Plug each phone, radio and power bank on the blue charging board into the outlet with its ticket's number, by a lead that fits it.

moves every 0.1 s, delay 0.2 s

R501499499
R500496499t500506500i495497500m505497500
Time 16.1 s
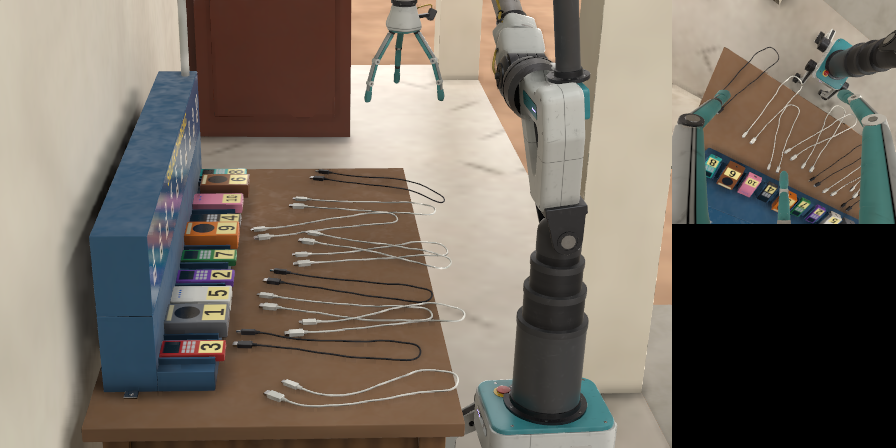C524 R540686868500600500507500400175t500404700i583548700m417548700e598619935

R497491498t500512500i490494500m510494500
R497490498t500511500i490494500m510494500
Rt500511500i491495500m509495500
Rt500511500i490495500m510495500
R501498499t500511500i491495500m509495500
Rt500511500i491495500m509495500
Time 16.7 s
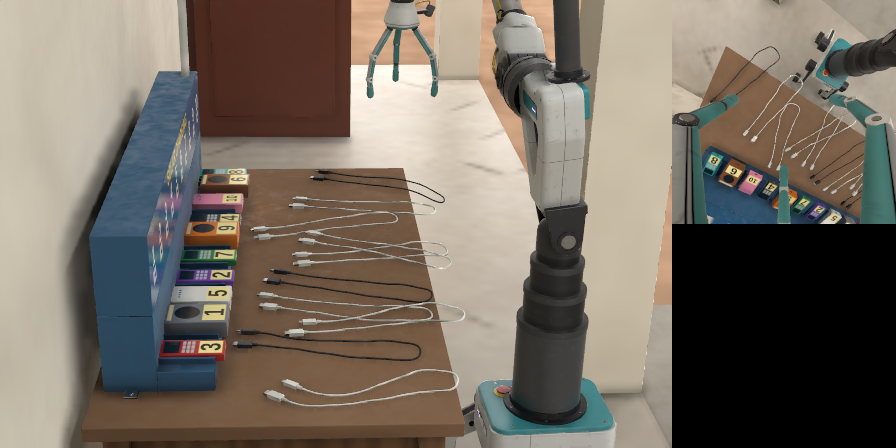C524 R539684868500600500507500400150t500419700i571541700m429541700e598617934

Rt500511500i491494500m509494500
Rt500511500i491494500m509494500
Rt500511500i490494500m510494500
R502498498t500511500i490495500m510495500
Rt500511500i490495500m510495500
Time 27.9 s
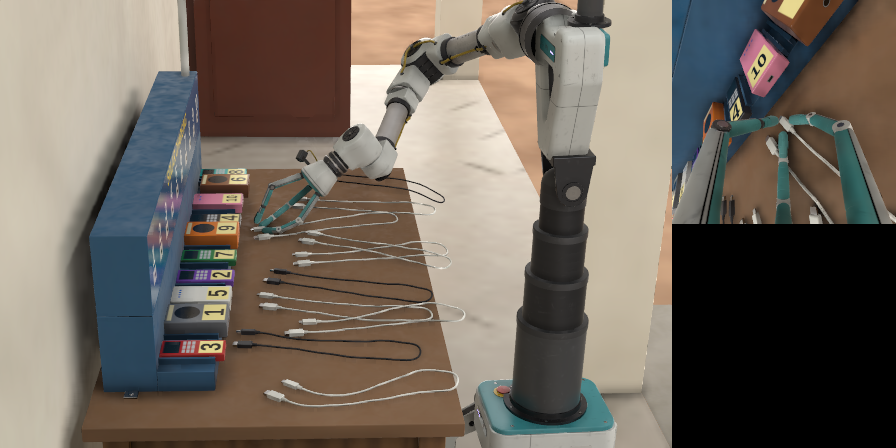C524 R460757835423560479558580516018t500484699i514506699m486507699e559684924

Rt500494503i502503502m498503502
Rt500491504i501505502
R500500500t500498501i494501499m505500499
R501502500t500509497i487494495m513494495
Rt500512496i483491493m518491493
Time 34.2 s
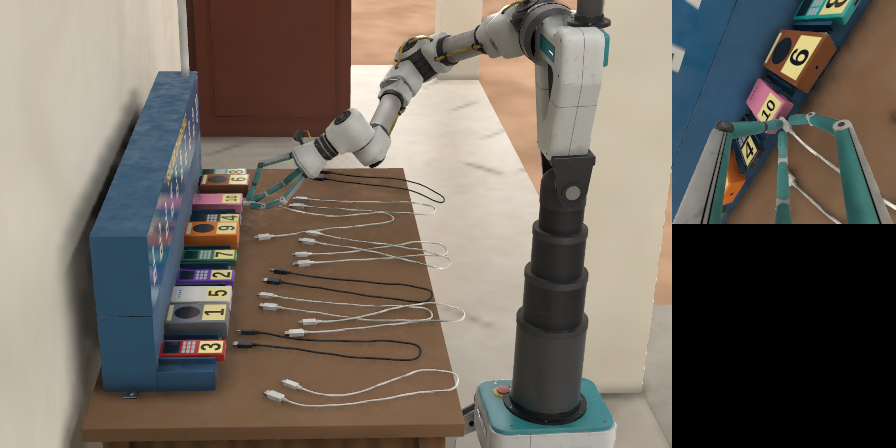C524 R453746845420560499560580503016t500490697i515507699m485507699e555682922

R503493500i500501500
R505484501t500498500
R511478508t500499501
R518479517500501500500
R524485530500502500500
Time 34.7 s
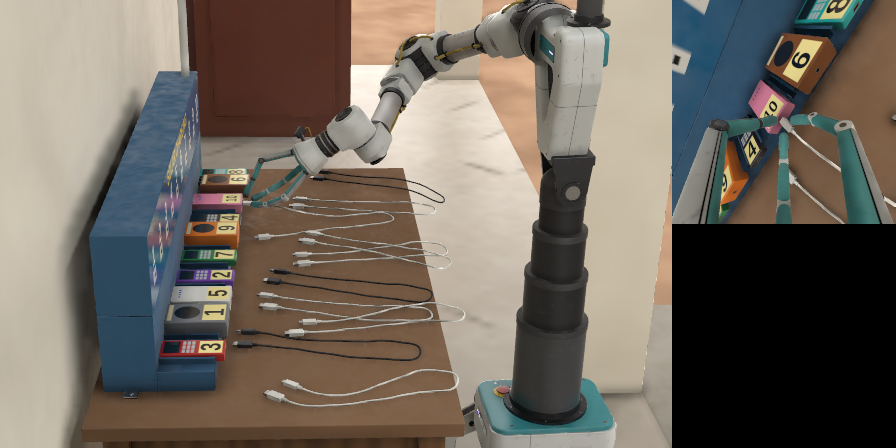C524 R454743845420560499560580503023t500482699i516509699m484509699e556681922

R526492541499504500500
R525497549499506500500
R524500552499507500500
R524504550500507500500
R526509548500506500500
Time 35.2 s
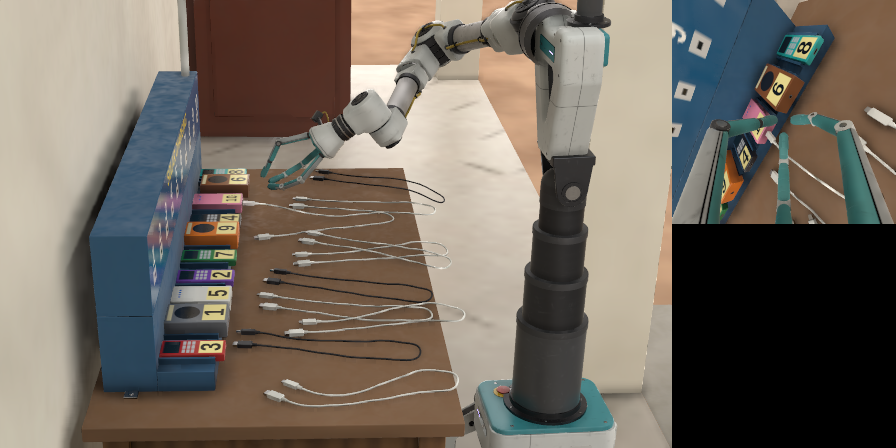C524 R464739862420561503561580499023t500482700i516509699m484509699e566675934

R527514542500506500500
R526518534499505500500
R522518524499504500500
R518516517500503500500
R512510510
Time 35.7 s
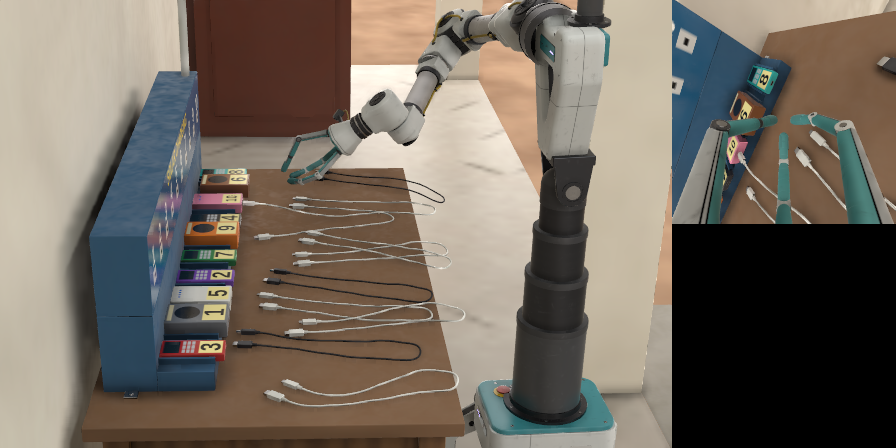C524 R476744881421561509560580493023t500482700i516509699m484509699e581670943

R507505504
R503501501
hold
hold
R501499498
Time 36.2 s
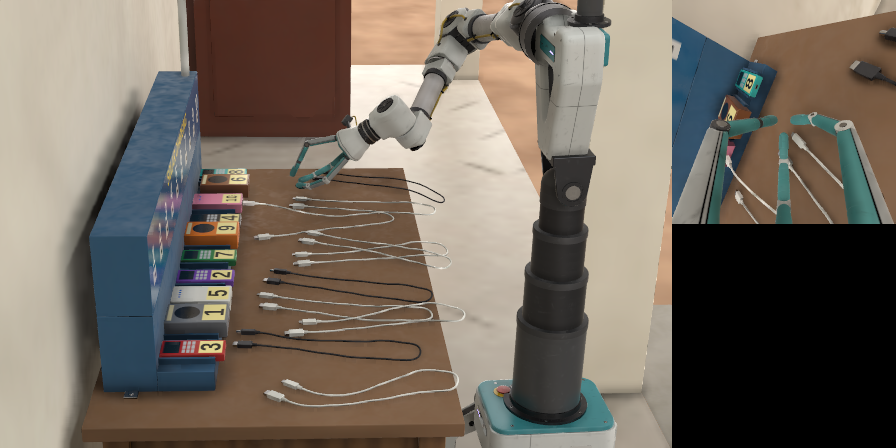C524 R480748885421561511560580492023t500482700i516509699m484509699e585670945

R505502494500499500500
R508507489500498500500
R511514486500497500500
R510518487
R507517491
R504512495
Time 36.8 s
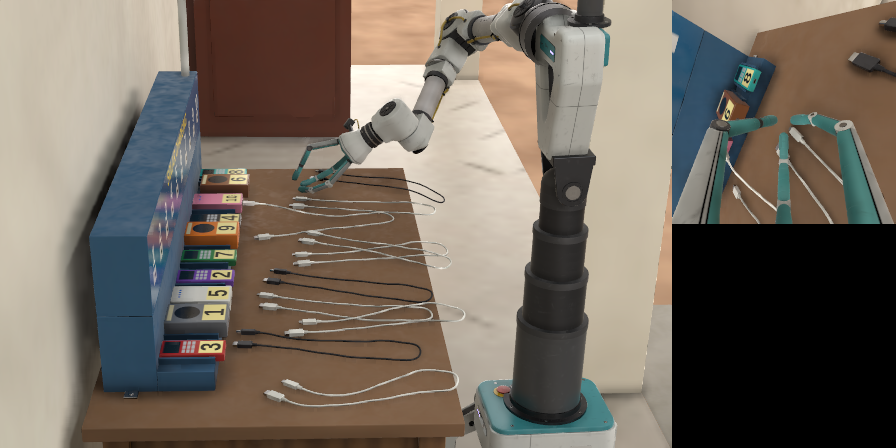C524 R481751883421561509560579493023t500482700i516509699m484509699e584671945

R502508498e498500499
R501504499
R500501499
R501500499
Rm500502501
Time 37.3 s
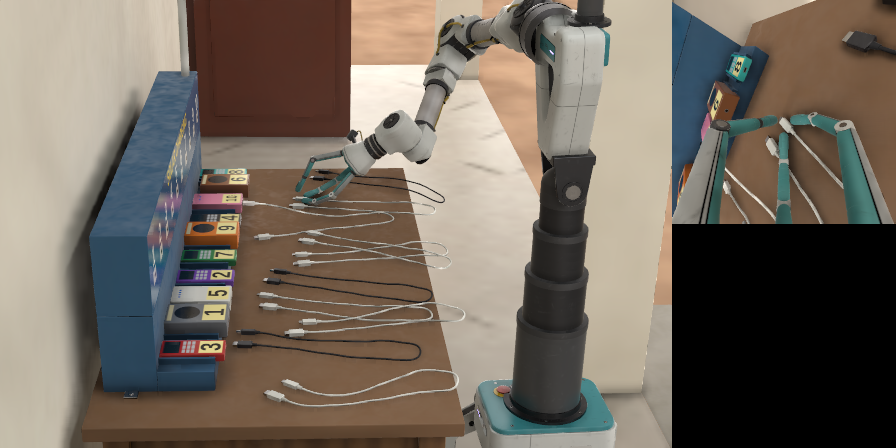C524 R483757880421561509560580494023t500482700i516509699m484508699e583674943

Rt500504500i496499501m503500501
Rt500505499i495499499m505499499
Rt500510497i489495496m512495496
Rt500501500i499500500m501500500
R501499499t500502501i502502501m498502501
R501501499t500498501i499501500m501500500
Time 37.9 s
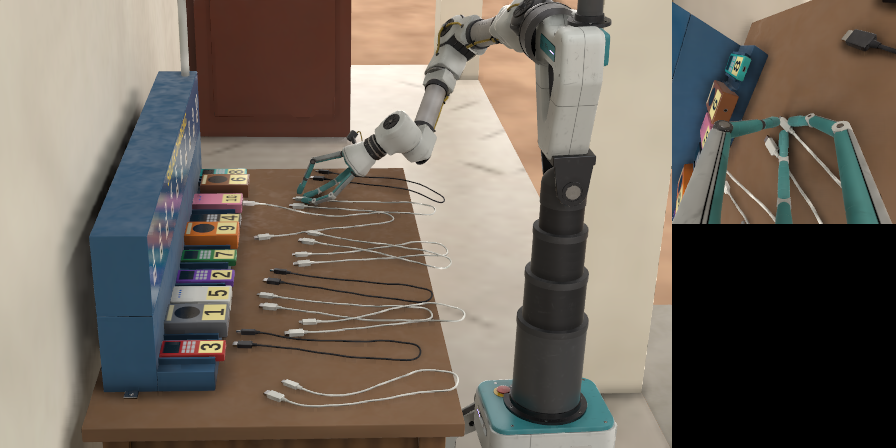C524 R483757880421561509560579494012t500488698i511506698m489506698e583674943

Rt500504498i493497497m508496497
Rt500509496i487493495m514493495
Rt500510496i484493494m516493494
hold
hold
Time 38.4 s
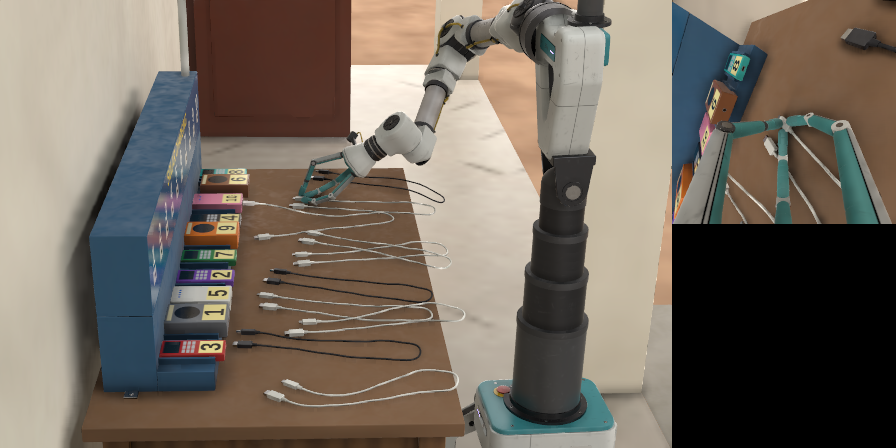C524 R483758880421561509560579494006t500494697i511503698m490503698e583674943

R499491500500499500500t500506498i481493493m519493492
R496483502i480493492m520492491
R488475508500497500500
R479474513500495500500
R467478521500494500500
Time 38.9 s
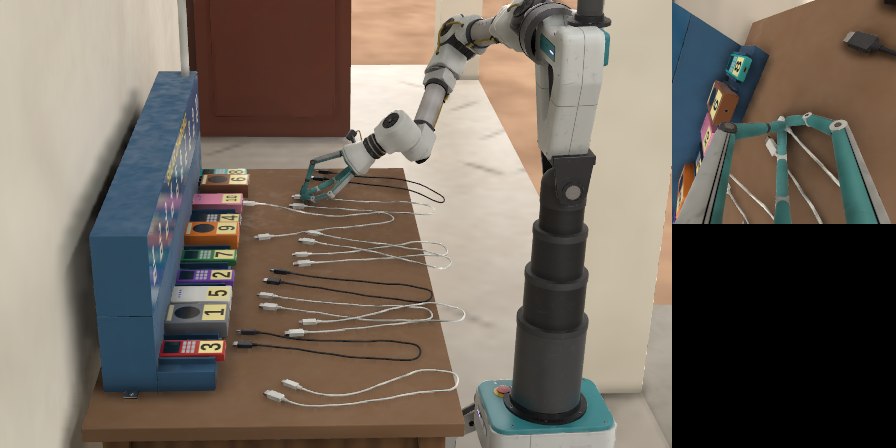C524 R482756881421561508561579494003t500497696i510502697m490502698e583673944

R460484524500493500500m521493491
R458489524500493501500
R461493519500494500500i480494492
R468496514500496500500m521494491
R475498508
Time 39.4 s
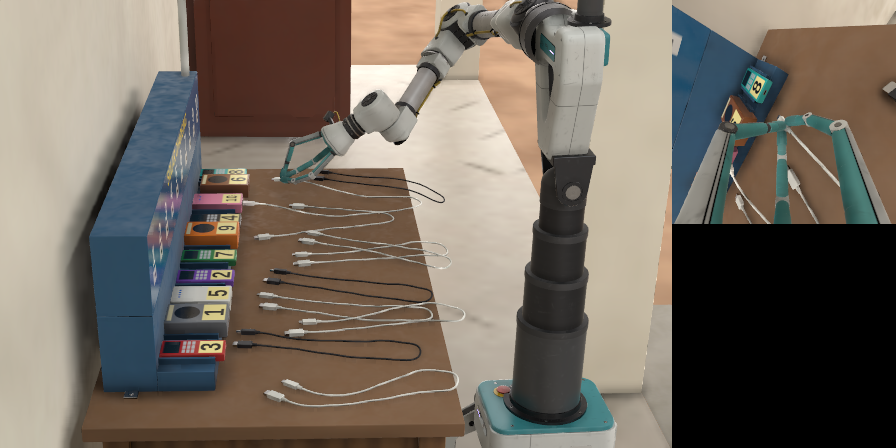C524 R468748889421561501561579499003t500497696i510502697m490501698e584666946

R486499504500499501500
hold
hold
hold
Ri479494492
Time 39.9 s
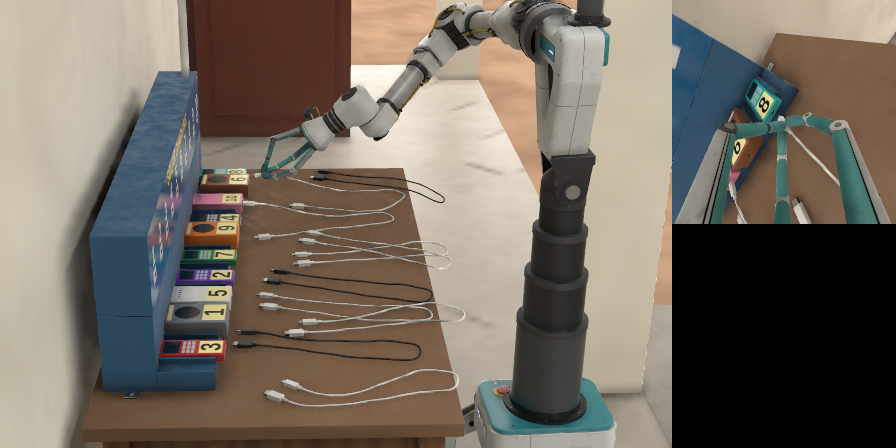C524 R458747893420561498561580502003t500497696i510502697m491502698e582666945

R500498498t500507497i478493491m523493490
R496498498500499500500t500508497i476493491m524493490
R492497498i476493490
R491498498500499500500m525492489
R492498498
R493498499
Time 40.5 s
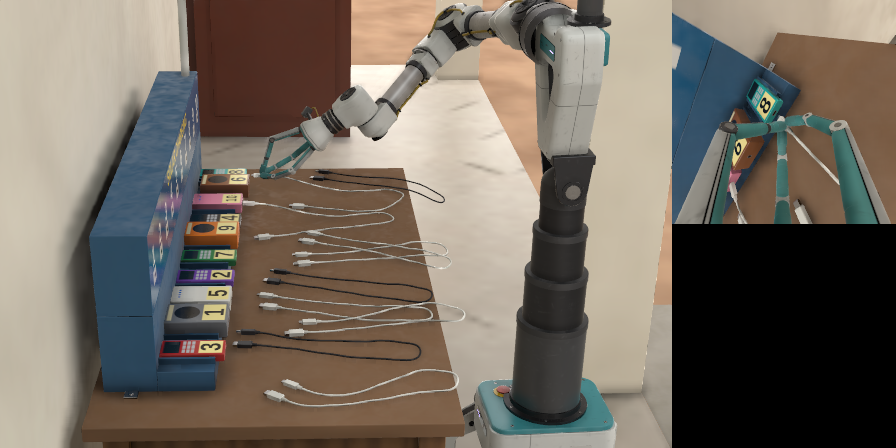C524 R457747893420561497561580502002t500498695i510502697m491502698e581667944

R494497499i475493490
R495497499
R495498499t500506497
R494498499i475492489
R493498499t500505498m526492489
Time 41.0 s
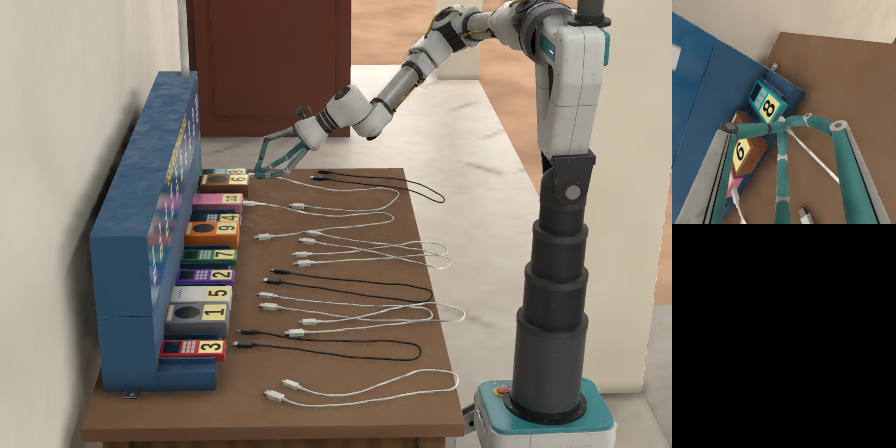C524 R454747893421561497561580502001t500499695i510503698m491502698e579667944

R492498499
R491498499m524492490
hold
hold
R498499499t500504499m525491489
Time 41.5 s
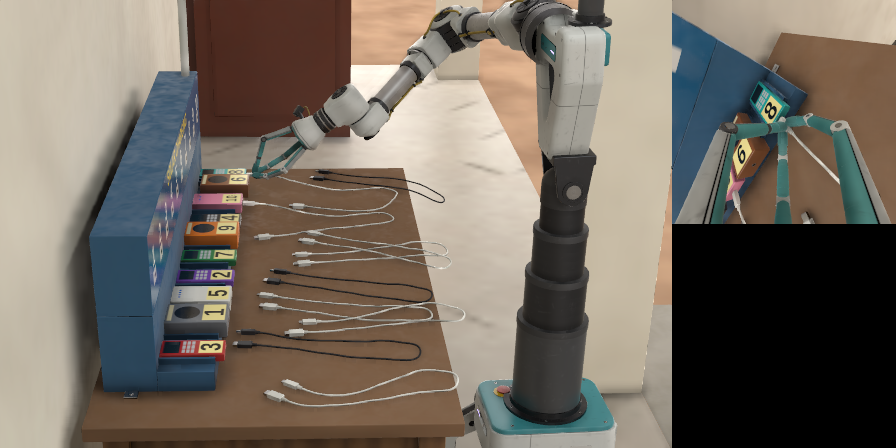C524 R452747893421561497561579502001t500499694i510504697m491503698e578668943

R500500499
R501500499m526491489
hold
Ri474492489m527492488
hold
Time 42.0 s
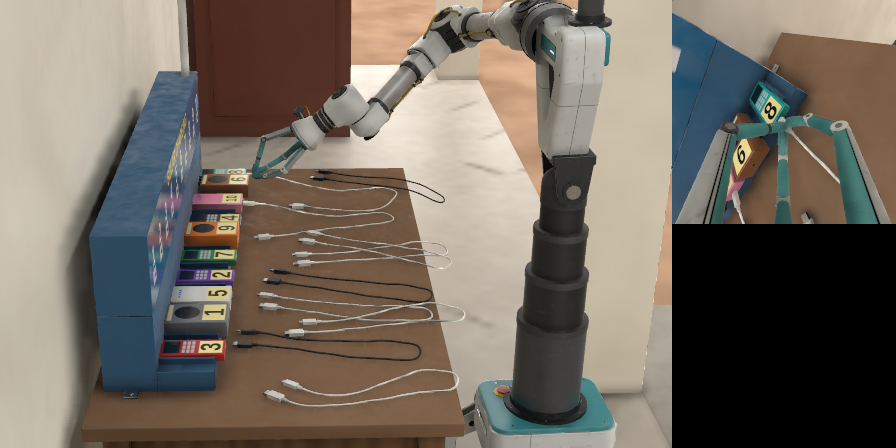C524 R452747893421561497561579502001t500499695i510503697m491503698e578668943

hold
R501498499m526492489
hold
Rm527492488
Rt500504498
R501498499
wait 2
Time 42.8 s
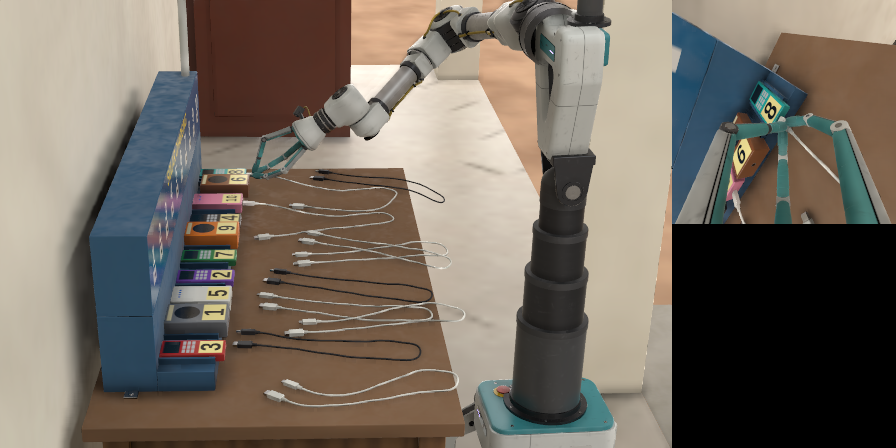C524 R452747893420561497560580502002t500499695i510503697m491503698e578668943

Rt500504499
Rt500503499i481495493m519495492
Rt500501499i494498498m506498498
Rt500499500i501500500m499500500
Rt500499500i501501500m499501500
Rt500498500i501501500m499501500
Rt500497500i501501500m499501500
Rt500496500i502502500m498502500
hold
Rt500494502m498502500
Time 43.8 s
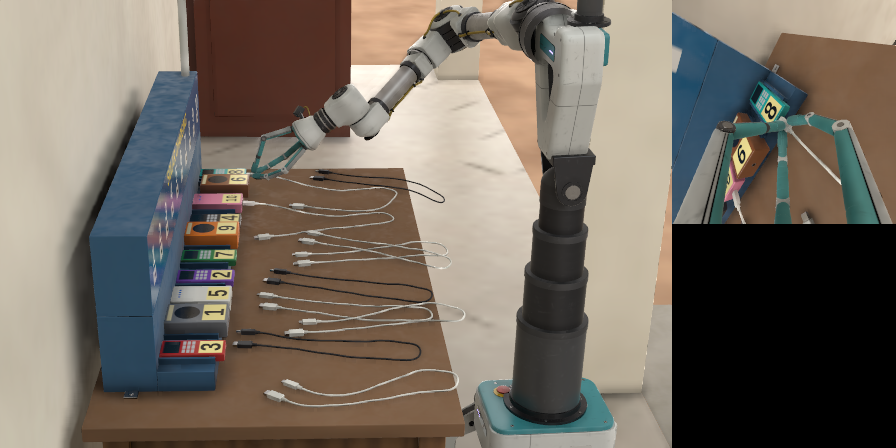C524 R452747893420560497560580502008t500495695i513505698m488504698e578668943

Rt500492503i501502501m498502501
R502496499t500492503i501502501m498502501
R504488498t500494502i501502501m499502501
R509479495
R521476487500502500500t500498501
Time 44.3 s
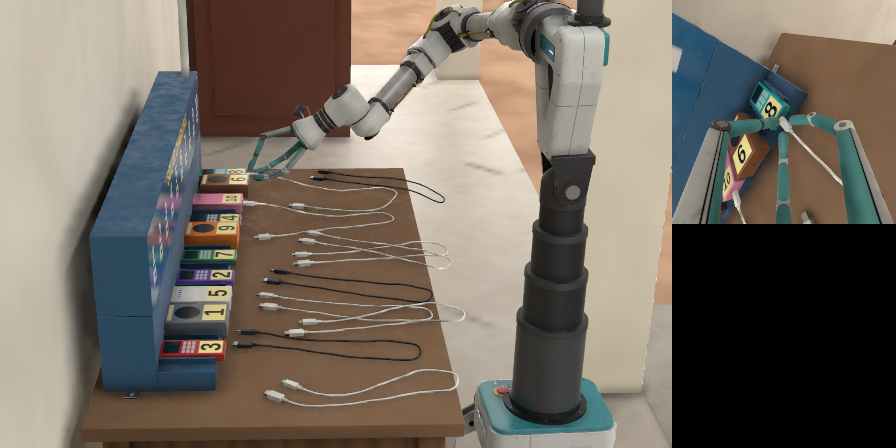C524 R452746893420561497560580502020t500485698i515508699m485508699e578667943

R533480477500505500500t500497500i502502500m498502500
R541490464500508500500t500497500
R543500457500509500500m498501500
R541512459500509500500
R536519468501508500500
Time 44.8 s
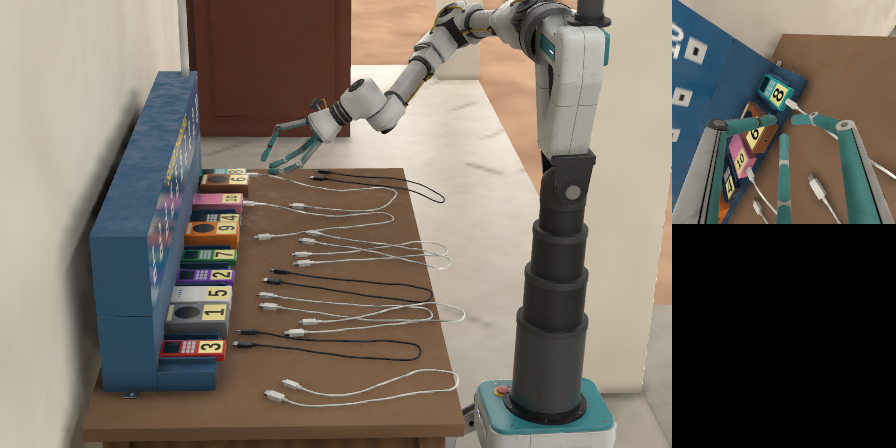C524 R464739884420561502560580498027t500480699i517510699m483510699e581665945

R529522479501506500500
R521518487
R513510493500502500500
R506504497
R502500498
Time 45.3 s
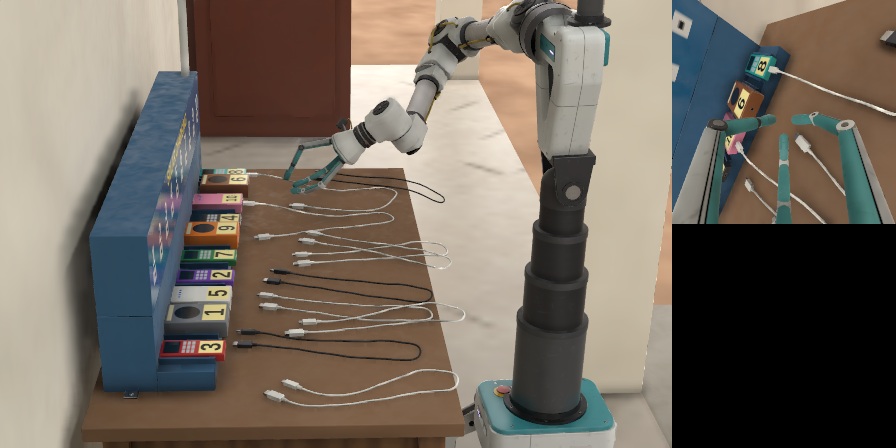C524 R477747873421561510560580493028t500479699i517510699m482510699e577675940

hold
hold
R505503494
R509508489
R512514486500501500500
R511518488
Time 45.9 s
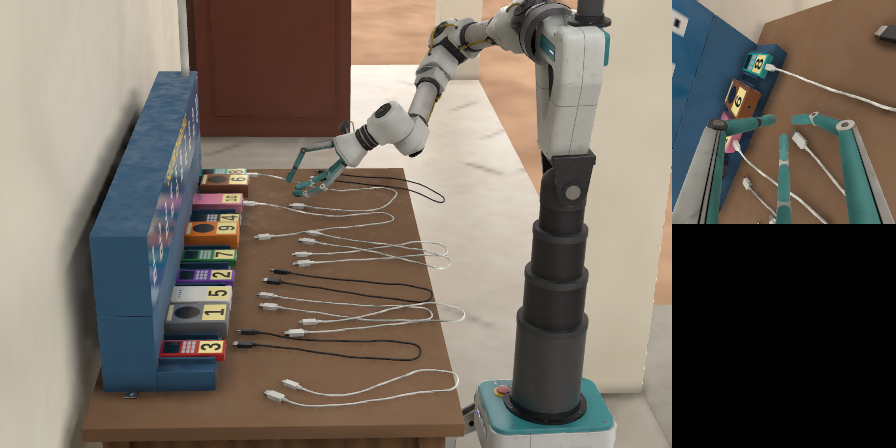C524 R478748873421561510560579492028t500479699i517510699m482510699e577676940

R507516491e496508495
R504513496
R501507498
R501504499
hold
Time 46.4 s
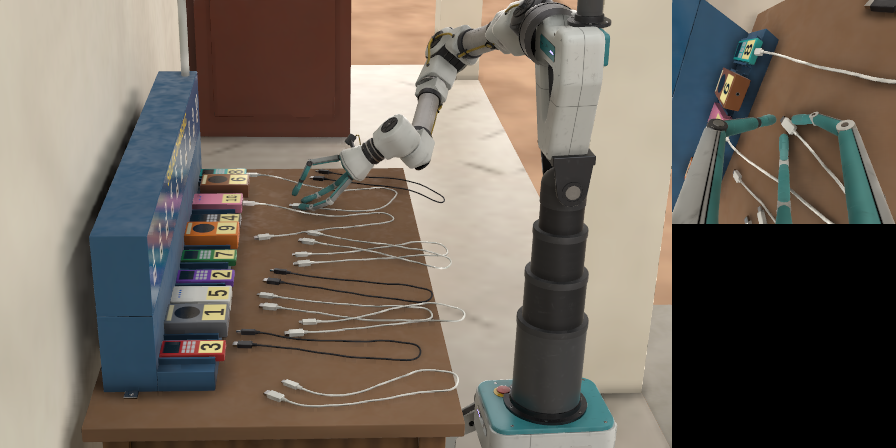C524 R482755868421561511560579492028t500479699i517510699m482510699e575681937

R501501499
Rt500502501i499500501m502500501
Rt500501500i499500500m502500500
Rt500506498i492497498m508497498
Rt500512496i485493495m515493495
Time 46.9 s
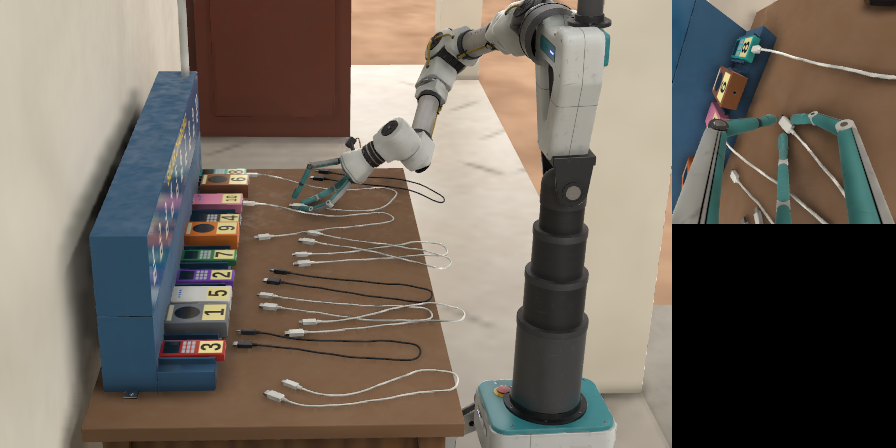C524 R482757868421561511560579492025t500481700i517508699m483508699e575681937

Rt500513496i484492494m516492494
hold
Rt500499501i491499498m509499498
R501500500t500500501i487497496m513497496
R501501500t500501499m514496495
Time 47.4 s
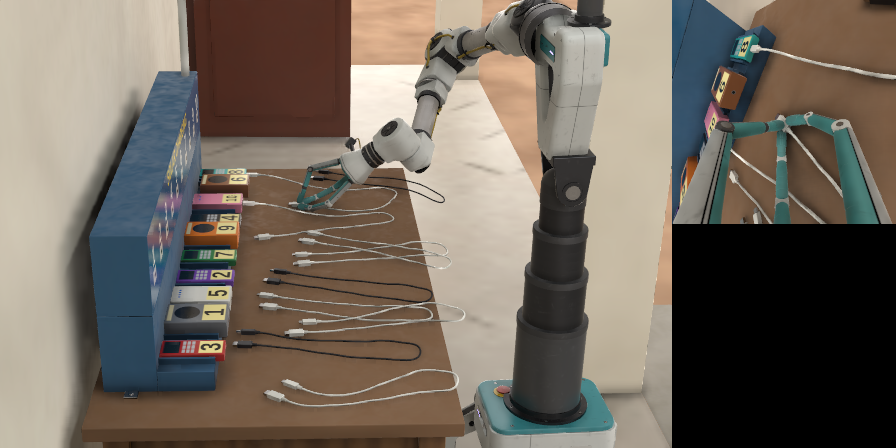C524 R482757868421561511560579492007t500494695i512503697m488502697e575681936

R501502499
Ri486496495m514497495
R501499499t500501500
hold
hold
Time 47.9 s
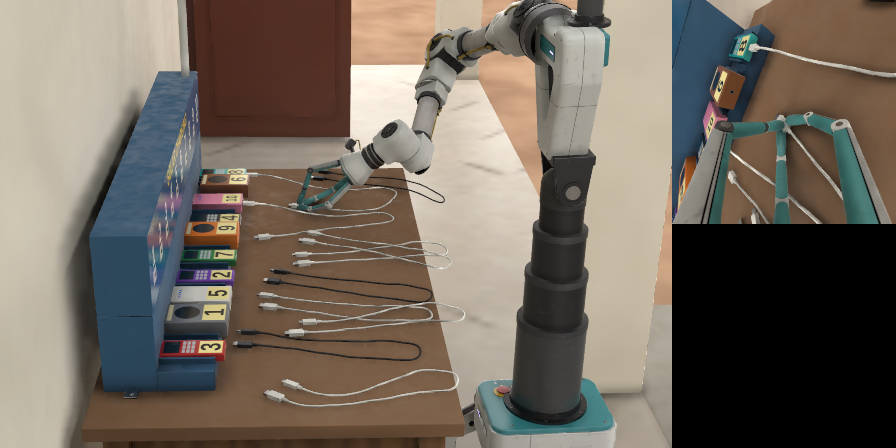C524 R482758868421561511560579492007t500494695i512502697m488502697e575682936

hold
R500489498t500502499i485496494m516496494
R498479498t500503499i483495494m517495494
R493466496500499500500
R487458493i483496494
R479453486500497500500
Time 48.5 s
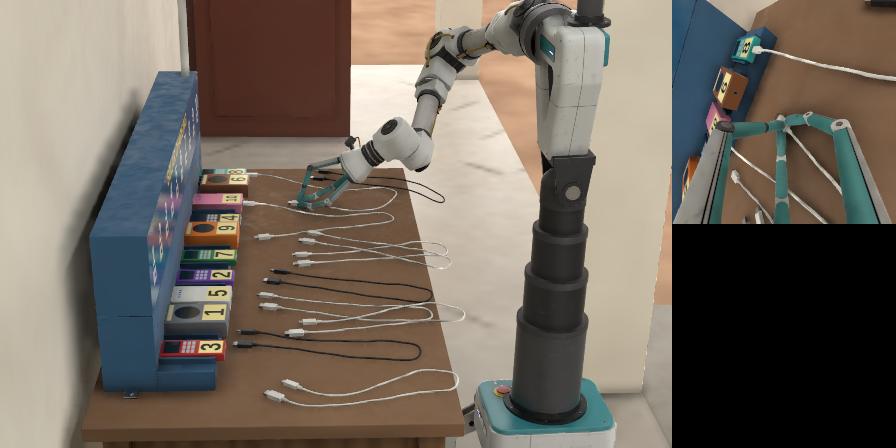C524 R481755868421561511560579492007t500495695i512502697m488501697e575681937

R472453480500496500500
R467462470500496500500
R464471462500496500500e467498478
R462473460501496500500m518496494e465498476
R462467464501496501500e467493477
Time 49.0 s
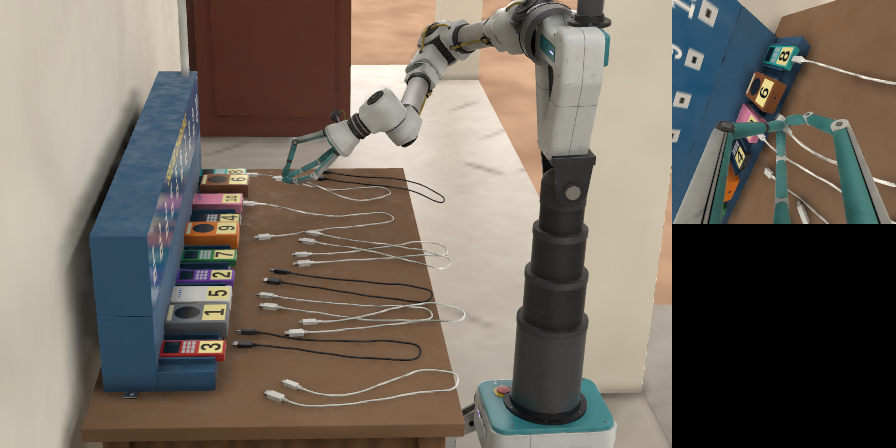C524 R471737862421561507561579494006t500495695i512502697m488501697e569676935

R464458473500495501500
R466451481500495501500
R463451487500495500500
R459456490500496500500
R456469493500497500500
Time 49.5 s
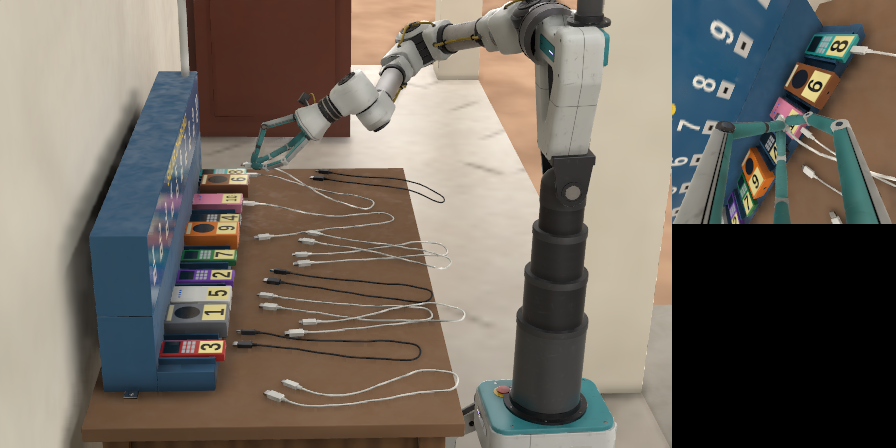C524 R454721848420561502560580499006t500495695i512502697m488501698e555672926

R456481494t500503499
R463492496500498500500m518497493
R471496497
R484499499
hold
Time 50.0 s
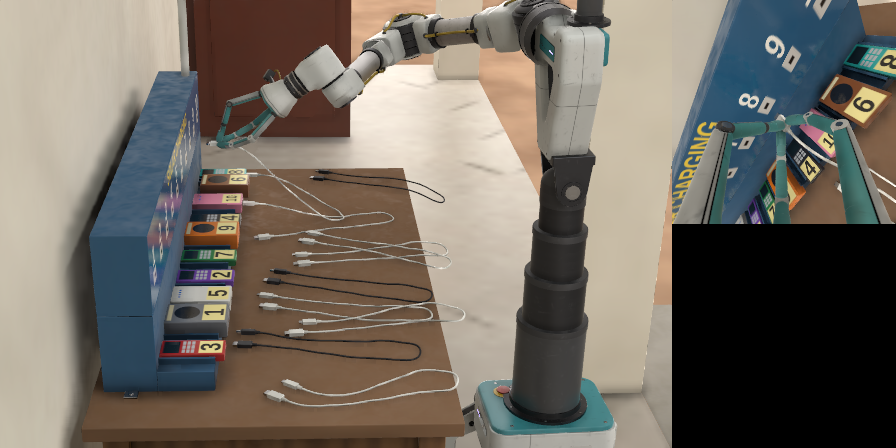C524 R435709845421561499561579502006t500495695i512502697m488501697e546666919

Ri482497494
hold
hold
hold
R497498498501500500500
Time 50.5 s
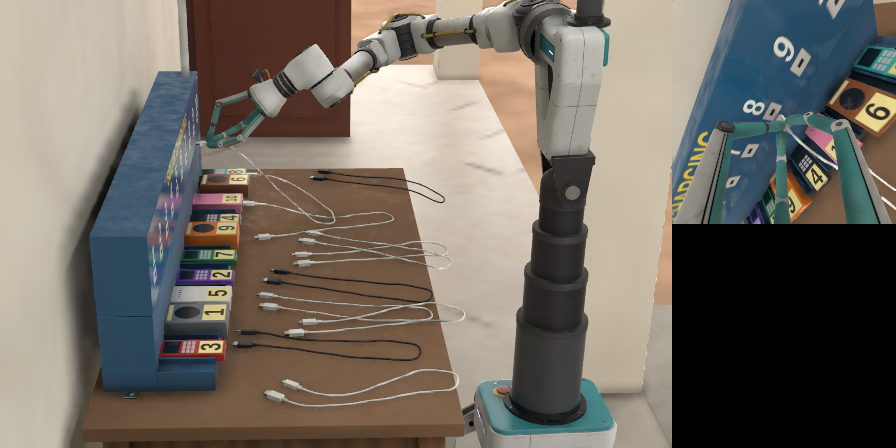C524 R431709845421561498561579502006t500495695i512502697m489501697e544666918

R494497497502499500500
R492497497
R493498498
R494498499
R495498499
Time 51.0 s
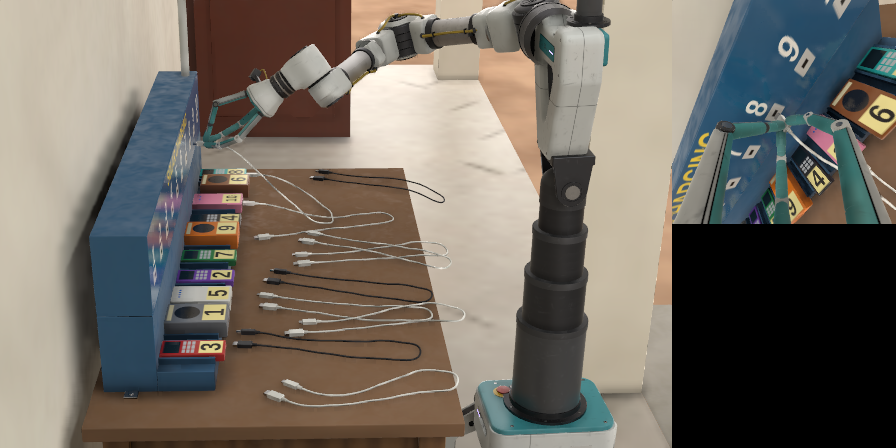C524 R429709844421561498561579504006t500495695i512502697m489501697e543666916

R495498499
R495498499
Rt500501500i483495494m519496493
hold
hold
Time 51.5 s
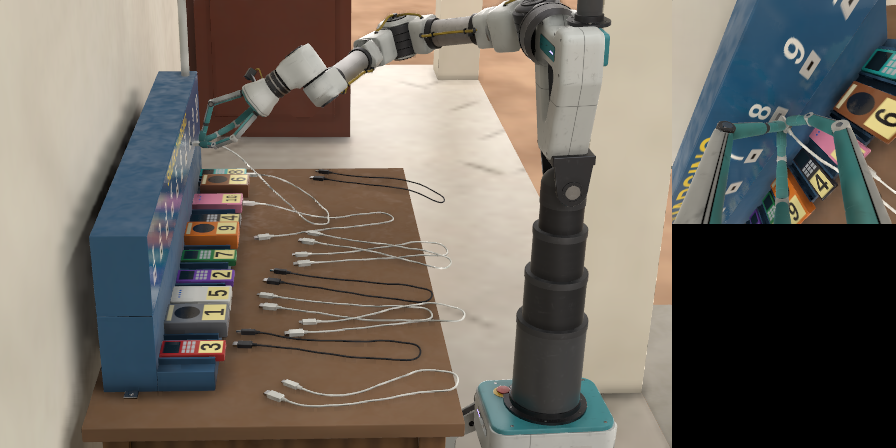C524 R426709844421561498561579504005t500497694i512504697m488502697e542666915

R497499499t500503499i480493493m521494492
Rt500504498i478492491m523493490
R495497499500500496500i477491491m524492490
R495496499501500494500
R496498499500500502500
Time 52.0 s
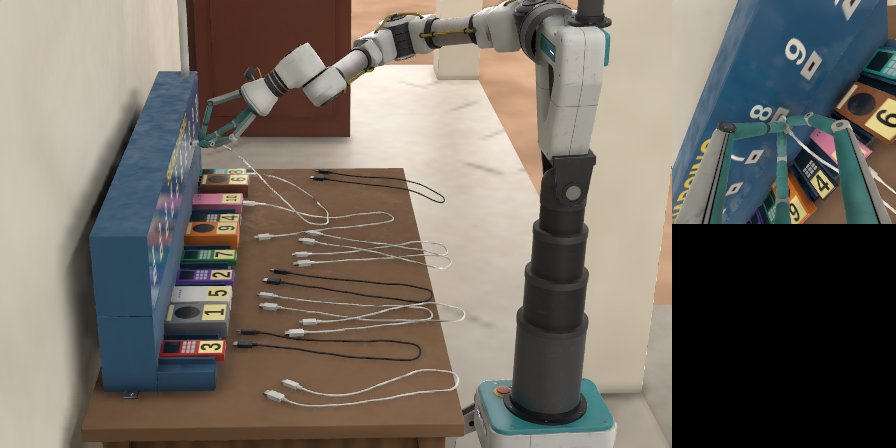C524 R426708844421561498561579504005t500498694i512504697m489503697e542666915

R498503499500500509500
R497502500500500504500
R494497499500500495500
R494497498500500498500m524493490
R496501499500500507500
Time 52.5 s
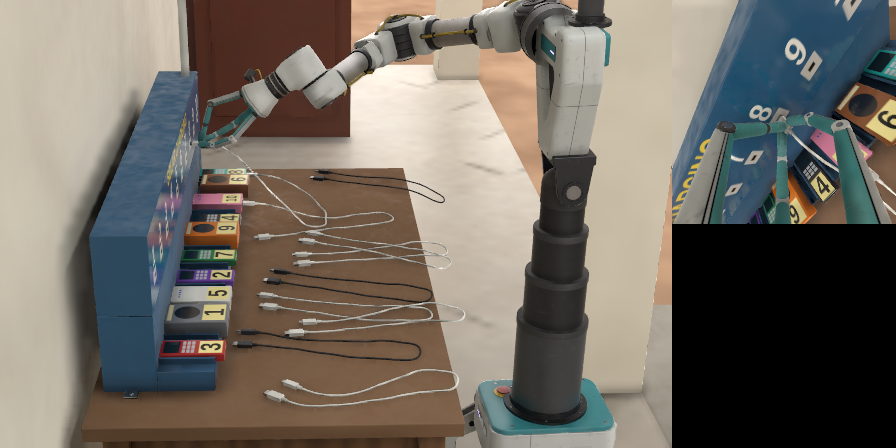C524 R425709844421561498561579504004t500498694i512504697m489503697e542666915

R496501500500500503500t500501500i477492491
R494497500500500495500i476492491
R493497499500500498500i476492490
R496502498500500507500i476491490e504505503
R497503499500500507500i477491491m524490490
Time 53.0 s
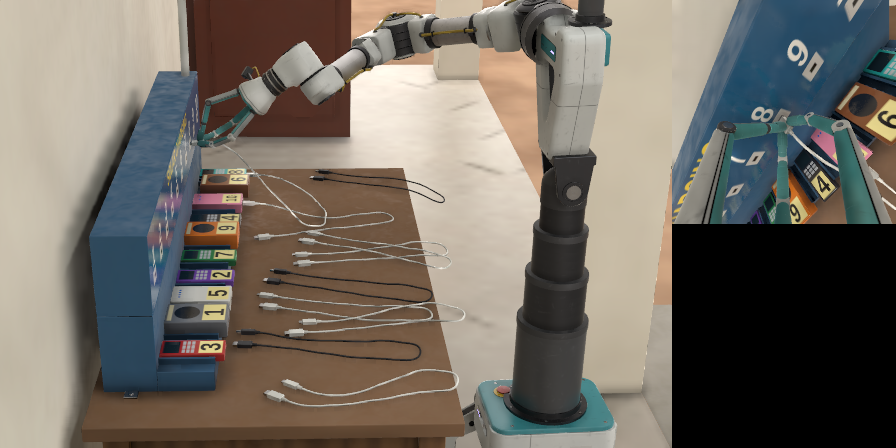C524 R425708844422563498563578504004t500498694i512504697m489504697e541665914

R496499499500500500500i475491490m524491490
R498498499
R501499499
hold
R501499499500500500500i475492490m524493490
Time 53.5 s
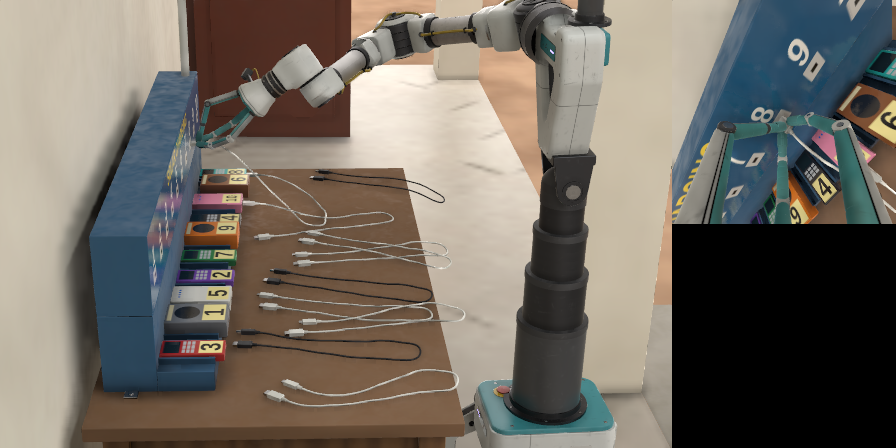C524 R424709844421561498561579504005t500498694i512504697m489503697e541665914

Rt500503499i475493490
Rm524494491
hold
Rt500502499i481495493m518495493
Rt500501500i493498498m506498498
Rt500499500i501500500m499500500
Ri501501500m499501500
Rt500498500i501501500m499501500
Rt500497500i501501500m499501500
Rt500497500i502501500m498501500
R501499499
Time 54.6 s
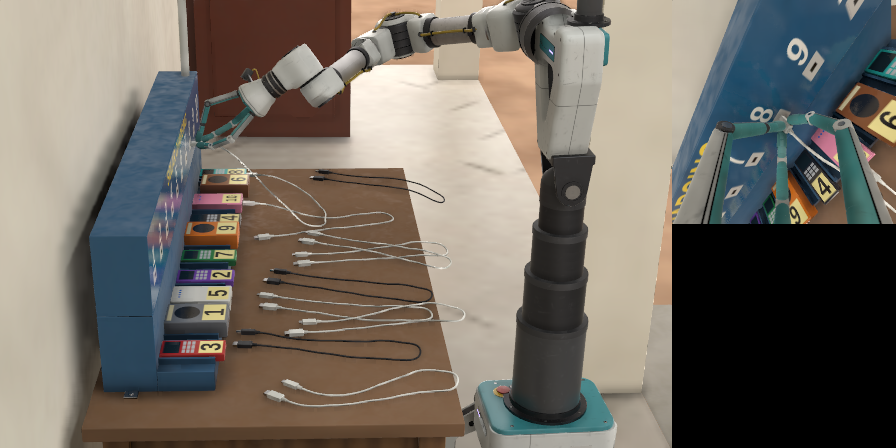C524 R424709844421561498561579504010t500495694i515504698m487504697e541665914

R502498499t500495501i501502500m499501500
R510493499t500492503i501503501m499503501
R519488500t500491504i501503501m498504502
R532483500t500493503i501503501
R542484501t500495502i501502501m498502501
R551491501500498500500m499502500
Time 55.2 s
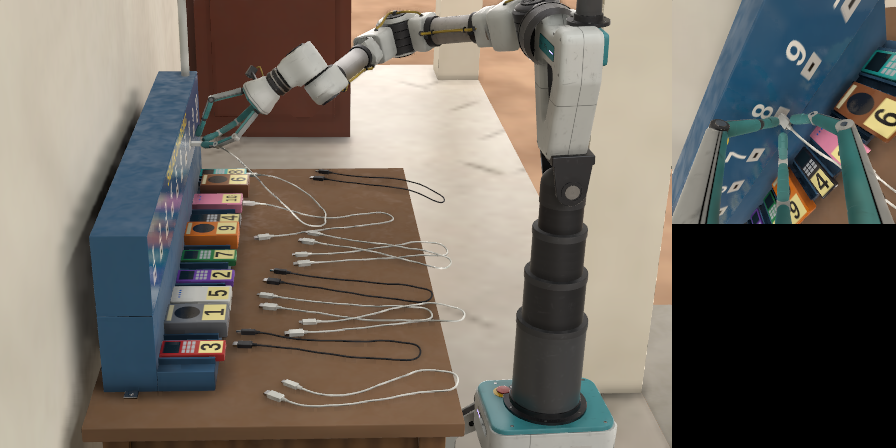C524 R428707844421561498561579504022t500484698i517508699m484508699e542664916

R555501500500496500500
R552517498500494500500m500501500
R547531495500494499500
R541541491499494499500
R537543486499493500500t500499500
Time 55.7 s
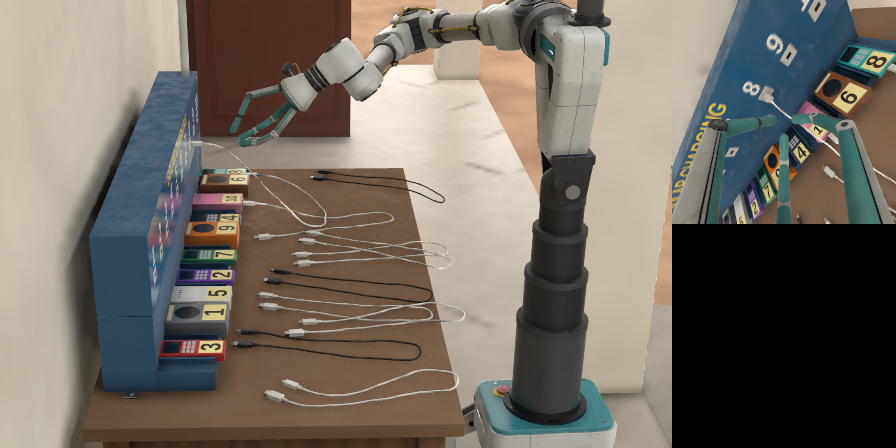C524 R450707844421560494560580507027t500480699i518510699m483510699e551664926

R537537476499493500500
R538529468499493500500
R537529466500493500500
R534534471500493500500
R528538480500494500500e507518498
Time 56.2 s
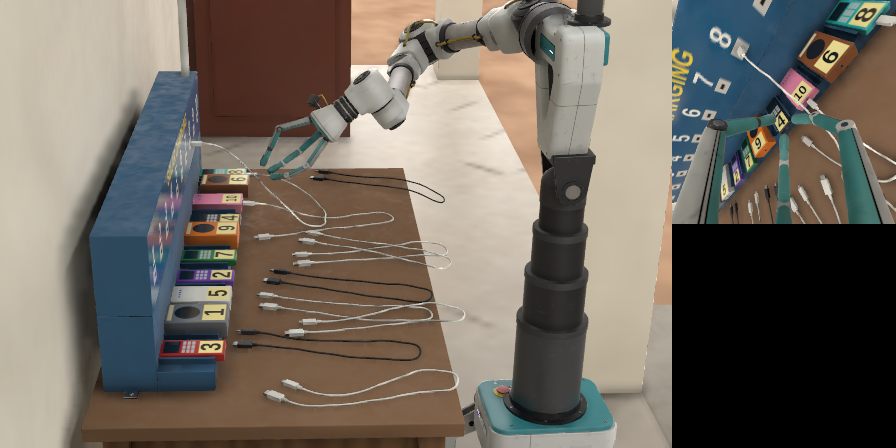C524 R467724834422561485560580512028t500479699i518510699m483510699e558673928

R523538487499495500500e509515501
R517532492
R512525495
R508514496
hold
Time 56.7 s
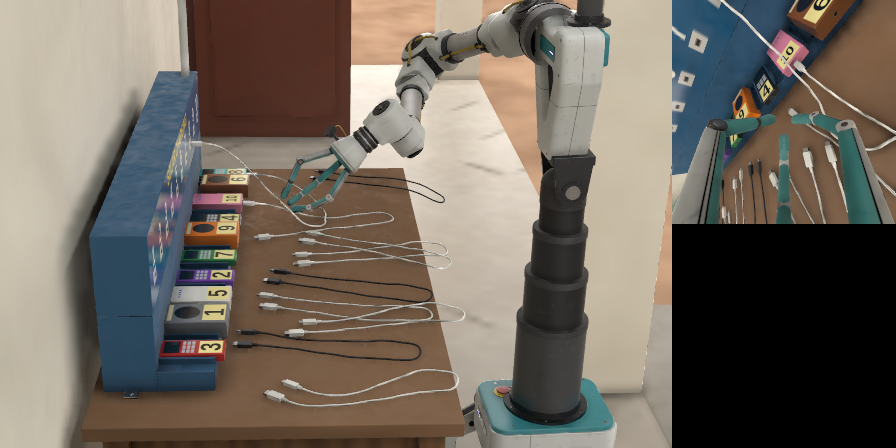C524 R477740826423561479559580516028t500479699i518510699m483510699e560681926

hold
hold
R494502499
R488506498500499500500
R480510496
R476513495
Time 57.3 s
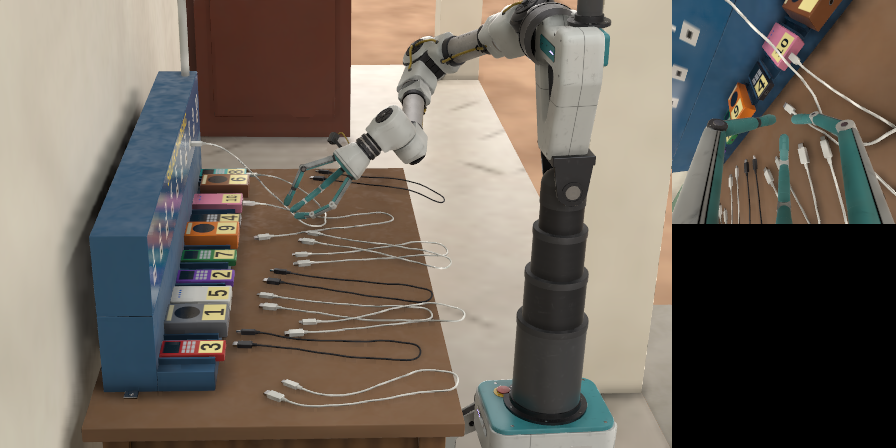C524 R478743826423561479559580516028t500479699i518510699m483510699e560684925

R473515494
R473517495
R478518496
R485519497
R493516498
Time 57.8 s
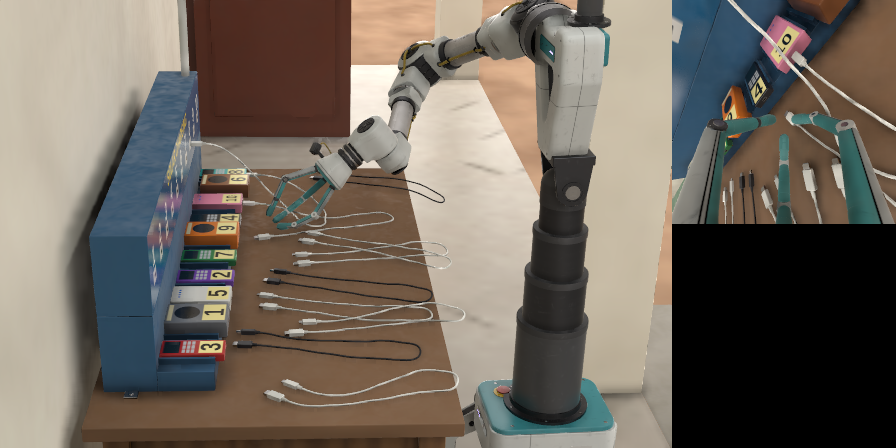C524 R467749824423561479559579516028t500479699i518510699m483510699e557686921

R498511499
R501506499
R502504499
hold
Ri500501500
